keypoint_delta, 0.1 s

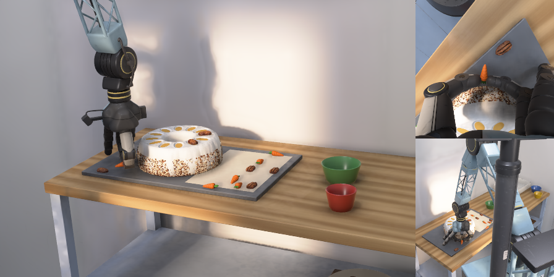R -255 633 1722, 0 100 1, -29 -1 96, 9, tips 0 -19 158, 30 115 165, 0 13 160, -30 116 164. Base. Camera 669, -2 32 95, 100 6 0

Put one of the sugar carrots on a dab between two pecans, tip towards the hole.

R507454501496499508502500491t500502499i500501500m500497499r500498501 B500500500
